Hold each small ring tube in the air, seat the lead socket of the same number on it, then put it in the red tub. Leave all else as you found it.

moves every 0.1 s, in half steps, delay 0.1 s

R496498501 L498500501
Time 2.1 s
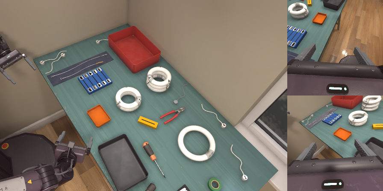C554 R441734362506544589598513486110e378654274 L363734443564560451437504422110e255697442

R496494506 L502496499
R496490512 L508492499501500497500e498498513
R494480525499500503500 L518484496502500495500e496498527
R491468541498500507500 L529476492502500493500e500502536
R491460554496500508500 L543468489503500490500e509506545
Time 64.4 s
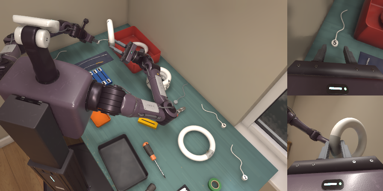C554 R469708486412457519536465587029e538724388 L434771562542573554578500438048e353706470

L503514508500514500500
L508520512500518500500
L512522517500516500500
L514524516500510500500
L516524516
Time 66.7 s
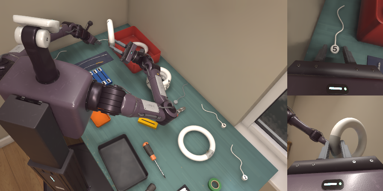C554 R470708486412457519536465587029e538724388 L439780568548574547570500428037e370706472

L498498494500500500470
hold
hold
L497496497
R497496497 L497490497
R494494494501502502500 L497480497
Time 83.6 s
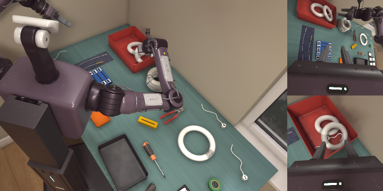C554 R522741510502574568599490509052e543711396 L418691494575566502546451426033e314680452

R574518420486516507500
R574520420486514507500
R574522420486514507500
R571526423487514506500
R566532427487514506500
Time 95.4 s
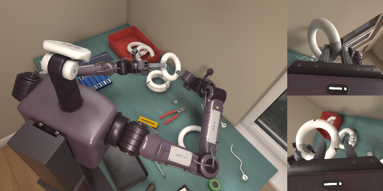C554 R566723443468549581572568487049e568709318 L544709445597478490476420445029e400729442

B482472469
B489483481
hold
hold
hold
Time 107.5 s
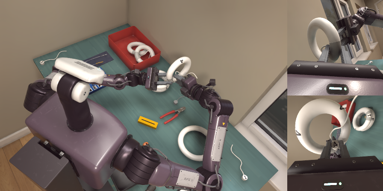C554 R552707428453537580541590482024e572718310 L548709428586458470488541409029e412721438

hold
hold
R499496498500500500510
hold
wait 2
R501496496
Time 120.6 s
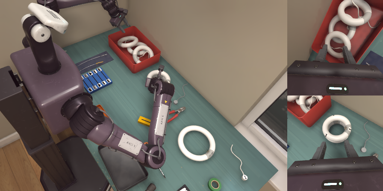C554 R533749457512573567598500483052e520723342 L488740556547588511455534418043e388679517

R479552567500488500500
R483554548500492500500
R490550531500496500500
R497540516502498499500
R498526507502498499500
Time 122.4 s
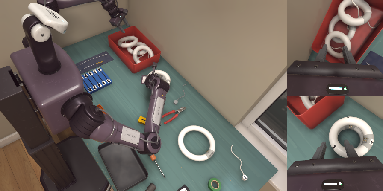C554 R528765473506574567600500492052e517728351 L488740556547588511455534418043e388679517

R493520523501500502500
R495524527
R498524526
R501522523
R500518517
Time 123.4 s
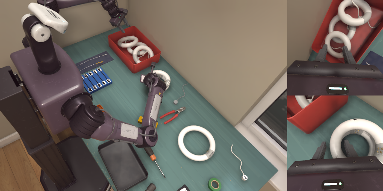C554 R527774483505574567600500492052e514730360 L488740556547588511455534418043e388679517

R501498496500500500460 L499498498500500500522
R499498496500500500460
R499498498500500500460 L499498496
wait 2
R499498496500500500460
R499498496500500500466
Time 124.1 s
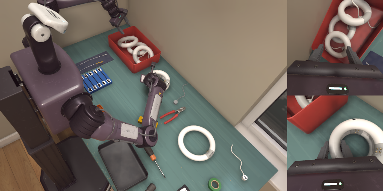C554 R527774483505574567600500492033e514730360 L488740556547588511455534418065e388679517

hold
R499494498 L504494492
R499486498 L509490484495502498500
R499470496502500499500 L521482468490506495500
R501452496502498499500 L536472450483508493500
R500438494505496502500 L549462432475510489500
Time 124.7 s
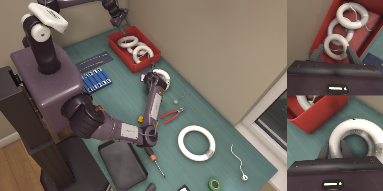C554 R527772482505574567600501492033e515730360 L490738553549587506454532417065e389679517

R499432490512494504500 L558456423470512487500
R494434483519488506500 L561452418468514488500
R492438477524484509500e500504464 L562450415468514488500
R492440475527482512500 L561448413469514485500
R492440475530480513500 L559450414468514486500
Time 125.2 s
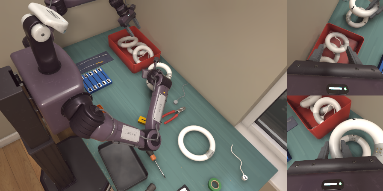C554 R526755479496564576600506501033e517728354 L506727533557579477447514417065e399678517

R491440474532480512500 L561450418468514488500
R493440473531480510500 L561448418468514488500
R492440471531480510500 L557450419468514486500
R492440471532480512500 L552454423468514486500
R492440471530480513500 L544462430469514485500
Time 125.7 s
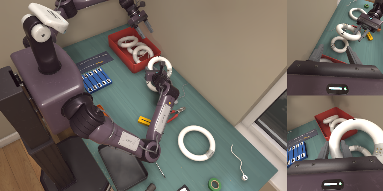C554 R524739473474539589597513522033e516729343 L522713511560560448437496423065e412679515

R492438471529482511500 L532468440469514485500
R490440470532482512500 L521478450468514486500
R490440470532480512500e494506502 L514484459468514486500
R493440468529480511500e499504509 L508490463468512486500
R491438469529480511500 L508488463468512486500
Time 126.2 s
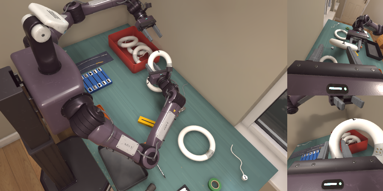C554 R522722465455509589589514543033e514730338 L531706496558534425426484435065e421684511

R491438469532480512500 L506488462468514488500
R493438468532480512500 L508486461468514486500
R493440467532480512500 L508488463468514486500
R493440467529480511500 L507488464468514488500
R494440464529480511500 L507486464468514488500
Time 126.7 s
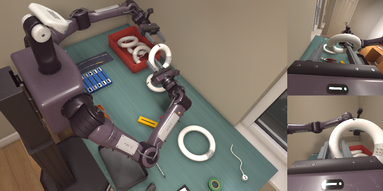C554 R521706456440478577578508562033e514730340 L534703486549501413416476452065e429692507

R494440464531482510500 L505486466468514486500
R493444467529482511500 L504488469470512487500
R494450470525484511500 L503490472473510488500
R494460477520486508500 L502490476478508491500
R496474482515492506500 L499494484485506494500
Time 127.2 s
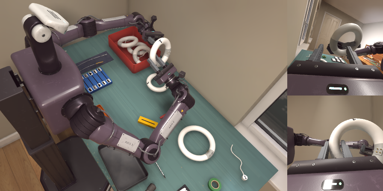C554 R520690447432452556565496576033e516728345 L537700477536469412408475471065e438699499

R497486491508496504500 L497494491492504496500
R494492496504498501500
hold
hold
hold
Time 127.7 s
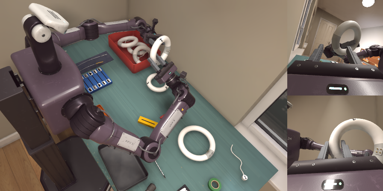C554 R520687445431448551563493578033e516729345 L537699476533464413406476475065e440699497

hold
hold
R494498500 L493498498
hold
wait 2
L498494488
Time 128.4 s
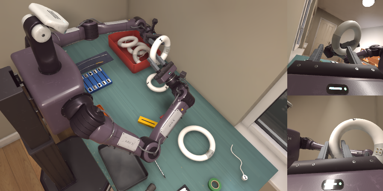C554 R519687445431448551563493578033e516729346 L537699476533464413406476475065e439699498

L503490478
L506484468
L509482459501500502500
L510480456
L510480456
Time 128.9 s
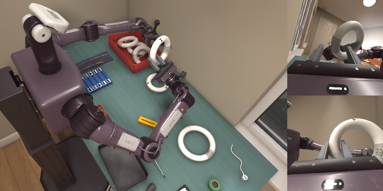C554 R519687445431448551563493578033e516729346 L539696469533464413407475475065e440701497

L507484464502502499500e518496485
L502488476e515492488
L500494487e510494492
Le507496496
hold
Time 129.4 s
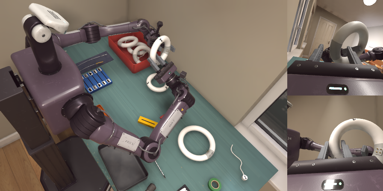C554 R519688445431448551563493578033e516729346 L542694462532465412406475475065e441702495

hold
L495496498500500500460
L495496498500500500460
L495498498500500500460
hold
hold
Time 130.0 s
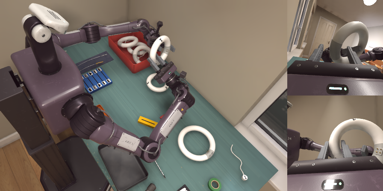C554 R519687445431448551563493578033e516729346 L542693462532465412406475475063e441702495

L496498499500500500460
L496498499500500500460
hold
hold
hold
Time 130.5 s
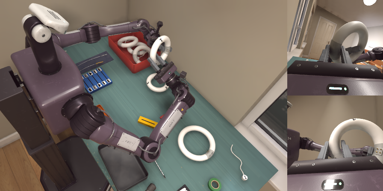C554 R520688445431448551563493578033e516729346 L541693462532465412406475475029e441702495

hold
hold
R496498499500500500516
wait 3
R496498499 L495496498
hold
R504504492
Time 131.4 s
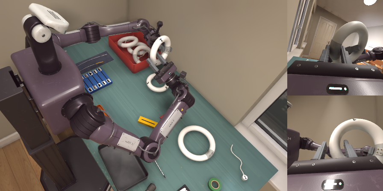C554 R519687445431448551563493577049e516729346 L542693462532465412406475475029e441702495

R519516483
R529522475
R533524474
R524518479
R509506490
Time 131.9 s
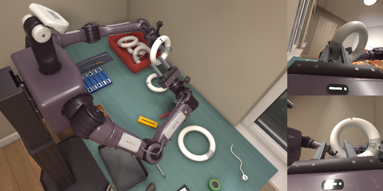C554 R526692441431448551563493577049e519725342 L542693462532465412406475475029e441702495

R497500499
hold
hold
hold
hold
B500495501
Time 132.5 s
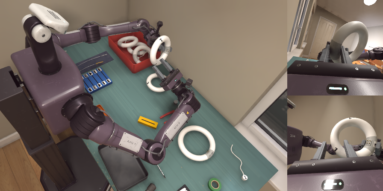C554 R527693439431448551563493577049e520723341 L542693462532465412406475475029e441702495

B499486503
B498475505
B498466506
B497457507
B497451509
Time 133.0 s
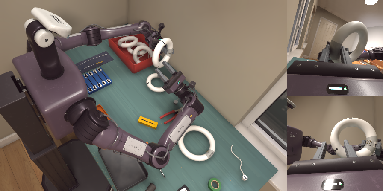C554 R531693433431448550562493578049e526723334 L545693456534465413407475474029e445702487

B497445511
B497441511
B496439511
B496439511
B496440512
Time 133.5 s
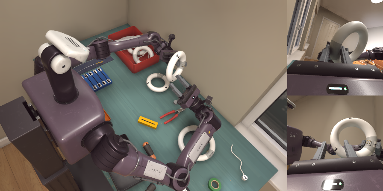C554 R546693412429448547559493581049e544723313 L559694436537465414408475470029e458702463

B497442511
B497446510
B497452509
B497459508
B498468506
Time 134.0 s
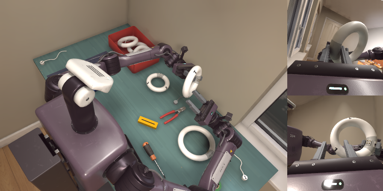C554 R562693391427448544555493583049e564723293 L574694415540465415409475467029e471702439

B499477504
B499487502
hold
hold
hold
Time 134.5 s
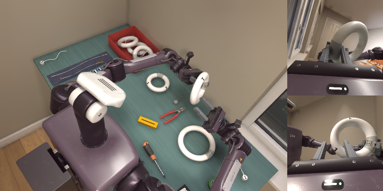C554 R568693384426448543554493584049e571723286 L580694408542465416409475465029e476702430

hold
hold
hold
hold
hold
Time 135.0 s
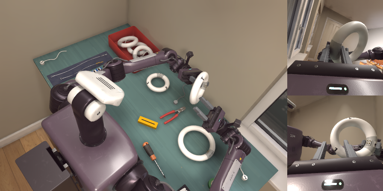C554 R568693384426448543554493584049e571723286 L580693408542465416409475465029e476702430

R502500493497502499500
R509502484492506496500
R524504471487510494500
R536508458480512492500
R549510445476516491500
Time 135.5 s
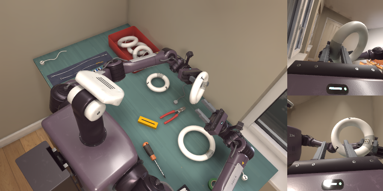C554 R571694381427452549558496582049e570723281 L579693409542465416409475465029e476702430

R553512439473520490500
R555514439473520488500
R557514438473520488500e504456444
R557514438473520488500e503454448
R557516438473520488500
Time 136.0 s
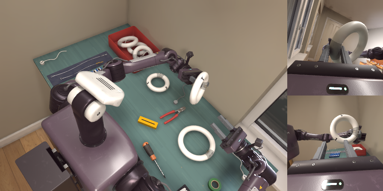C554 R588699363436477573573510568049e570712259 L579693408542465416409475465029e476702430

R557516438473520488500
R555516439473520488500
R553522444471520489500
R549532451471520489500
R545544464473520488500
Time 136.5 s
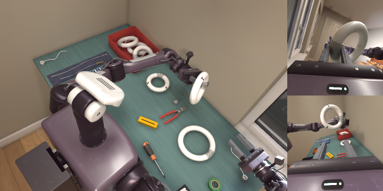C554 R603704348449501586585517550049e569700248 L579693408542465416409475465029e476702430

R541554473472520486500
R538562476470520487500e499490496
R535564479471520489500
R536566481473520488500
R537566479473522488500
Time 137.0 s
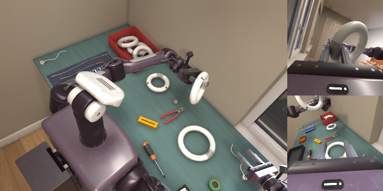C554 R617721339469533589595518526049e567693244 L579693408542465416409475465029e476702430

R537566479471522489500
R537564479471520489500
R537564479473520488500
R536566477473520488500
R534570476475518488500
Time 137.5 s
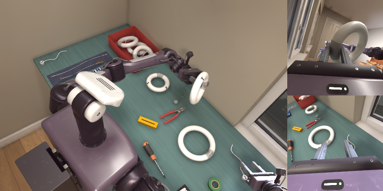C554 R628738334488555583599513505049e567693243 L579693408542465416409475465029e476702430

R531572474477518489500
R529578473480516492500
R527580474483512493500
R524574477485510493500
R518564479487510494500
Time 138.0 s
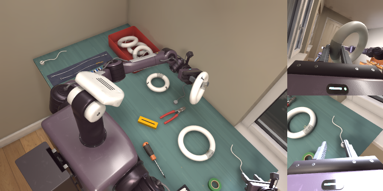C554 R638759327505571570599504489049e567696244 L579693408542465416409475465029e476702430

R509544484492506496500
R503526490495504498500
R501510496
hold
hold
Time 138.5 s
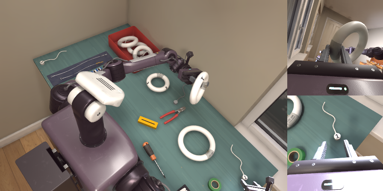C554 R641771324510576564599500484049e567700246 L579693408542465416409475465029e476702430

hold
hold
hold
R496496501
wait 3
R501506508500498500500
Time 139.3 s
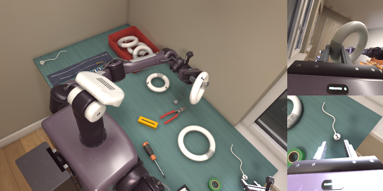C554 R641770324511576564599500484049e567700246 L579693408542465416409475465029e476702430

R506514517500496500500
R508520523499494498500
R508524525
R505526526500498500500
R500524523
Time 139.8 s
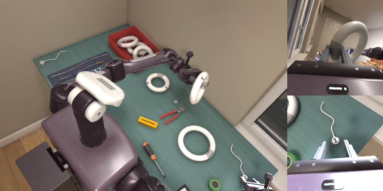C554 R644776329509576564599500487049e570704253 L580693408542465416409475465029e476702430

R498518518
R498512511
R498504505
hold
hold
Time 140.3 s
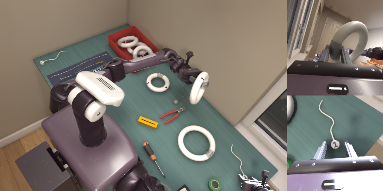C554 R645780333508576565599500487049e572707258 L579693408542465416409475465029e476702430

R496498499500500500460
R496498499500500500460
R496498499500500500460
hold
R496496499500500500463
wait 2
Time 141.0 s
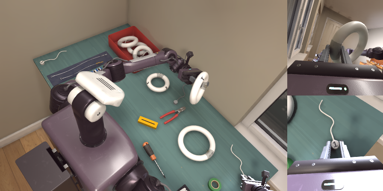C554 R644780333508576565599500487024e572707258 L579693408542465416409475465029e476702430

R498490501 L495500498499502503500
R498478501 L494502496496502508500
R496462499 L496506495494504513500
R494446500 L496512493489508518500
R486436507504498501500 L495514491487510524500
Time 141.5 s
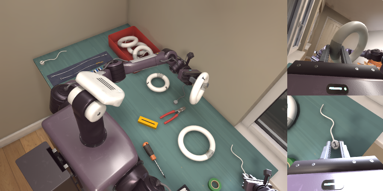C554 R645773333508576564599500487024e572704256 L580695408542465416411465470029e477702430

R477432519509494501500 L494516489486510526500
R463432534518492502500 L494518489486512528500
R450434545525490504500 L496518489484512529500
R442438552530486507500e490510491 L496516489484512529500
R439438557532484508500 L497518491486512528500
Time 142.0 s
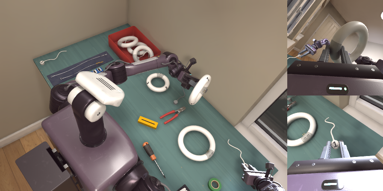C554 R636757341502566575600504494024e570701251 L580700405542465416420442484029e479703428

R434440561532484508500 L497516491486512526500e521492487
R435438558532486506500 L496516489486510526500e518496485
R435436556532486506500 L496516489486510528500e514498487
R435436556534484505500 L494516489486512528500e514496487
R435438556534484507500 L494518489484512529500e514498487
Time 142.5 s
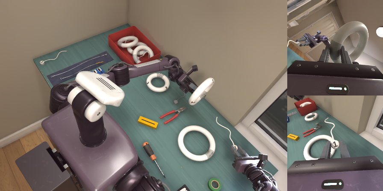C554 R620740358486540591599509511024e567705248 L580706403542465416438422501029e482703425

R437438556532486508500 L497518491484510529500e514498487
R436438554532486506500 L496518489486512528500
R435438552532484506500 L494516489486512526500
R438438553532486506500 L494514489487510524500
R440442552532486506500 L495512491490508520500
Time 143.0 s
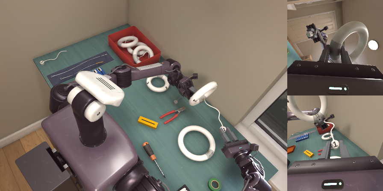C554 R603724373471510595596510528024e565713252 L580711401542465417462410519029e485703423

R444452551525488506500 L496508493493506515500
R448464552518492504500e499538545 L496504495495504510500
R457482548511496502500e500532542
R468494541e504520535
R478498529502500499500e505510526
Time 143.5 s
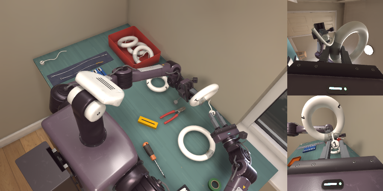C554 R591715387464492593593508537024e564723261 L580713400542465416472407525029e486703421

R487500517e504506518
R494500506e504502511
Re503500508
hold
hold
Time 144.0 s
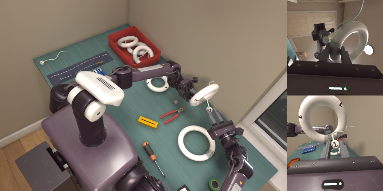C554 R589715390464491593593507537024e564725264 L580713400542465416472407524029e486703421

hold
hold
hold
L493496498
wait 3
R491490503
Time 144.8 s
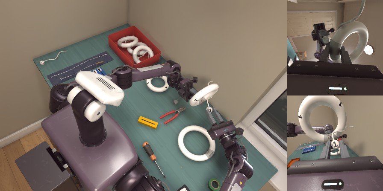C554 R589715390464491593593507537024e564725264 L580713400542465416472407524029e486703421

R485480505502500499500
R477470508
R472464510503498501500
R475470513504500501500
R479482513
